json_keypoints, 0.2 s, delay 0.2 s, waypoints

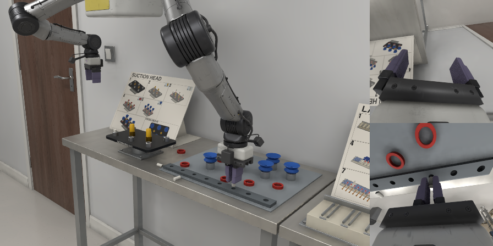R 164 -453 47, 0 0 -100, 30 -95 0, 11. L 24 475 231, 0 0 -100, 0 100 0, 94. Base. Camera -477 -1253 489, 49 83 -26, 86 -50 1
{"right": {"points": [163.6, -453.0, 166.9, 159.4, -438.4, 46.9, 168.5, -467.6, 46.9]}, "left": {"points": [24.4, 474.6, 351.2, 24.3, 531.6, 231.2, 24.4, 417.6, 231.2]}, "base": [0.0, 0.0, 0.000]}

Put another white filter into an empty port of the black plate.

{"right": {"points": [144.4, -406.7, 196.9, 141.5, -397.4, 76.8, 147.5, -416.5, 76.9]}, "left": {"points": [24.7, 474.8, 351.8, 24.6, 531.8, 231.8, 24.7, 417.8, 231.8]}, "base": [-0.2, 0.3, -0.001]}
